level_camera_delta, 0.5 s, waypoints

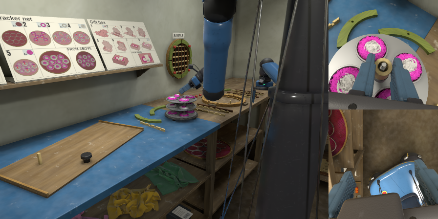R 597 376 1359, 0 100 0, 91 0 -43, 94. L 103 306 1366, -77 62 16, 20 0 98, 26. Base. Camera 1233, 0 30 95, 100 1 0

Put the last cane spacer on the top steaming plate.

R500500500 L500506500500500500514 B500500500
